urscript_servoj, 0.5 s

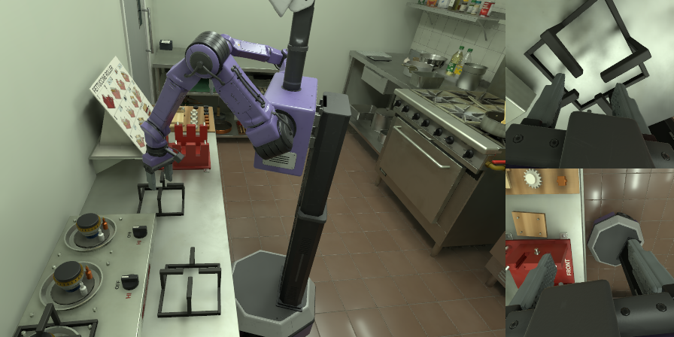R joints 155 84 42 124 60 125 -125, 386 -350 247, 0 0 -100, -87 -50 0, 94. L joints 146 9 9 117 -13 -38 6, 446 219 94, 0 0 -100, -42 -91 0, 62. Torso joints 794. Base. Camera 8 1049 771, 11 -83 -55, -98 -19 9
servoj([2.6976, 1.4624, 0.7395, 2.1596, 1.0541, 2.1820, -2.1858]) # right
rq_move(0) # right
servoj([2.5472, 0.1507, 0.1518, 2.0358, -0.2235, -0.6558, 0.1093]) # left
rq_move(87) # left
set_torso([0.794])
set_base([0.000, 0.000, 0.0000])

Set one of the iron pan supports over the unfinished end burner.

servoj([2.6966, 1.4610, 0.7394, 2.1586, 1.0555, 2.1803, -2.1850]) # right
servoj([2.5215, 0.1430, 0.1492, 2.0311, -0.2332, -0.6277, 0.1057]) # left
set_base([0.000, 0.000, -0.0004])
